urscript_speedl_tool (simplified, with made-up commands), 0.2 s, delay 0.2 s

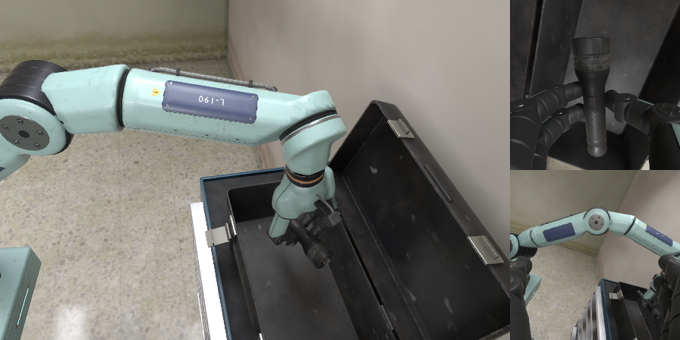R -214 332 34, -10 19 98, 94 -31 15, 152, tips 0 -92 177, 15 90 178, -15 90 178. L 138 623 385, 14 99 2, -81 12 -57, 20, tips 0 21 176, 15 -21 177, -15 -22 177. Camera 794, 6 76 65, 100 -8 0

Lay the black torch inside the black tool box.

right: speedl(in_tool([0.000, 0.000, 0.000, 0.00, 0.00, 0.00]), a=5)
right: rq_move(0)
right: set_thumb([0.000, 0.000, 0.000])
right: set_index([0.000, 0.000, 0.000])
right: set_middle([0.000, 0.000, 0.000])
left: speedl(in_tool([0.022, 0.034, 0.127, 0.00, 0.00, 0.00]), a=5)
left: rq_move(245)
left: set_thumb([0.000, 0.000, 0.000])
left: set_index([0.000, 0.000, 0.000])
left: set_middle([0.000, 0.000, 0.000])
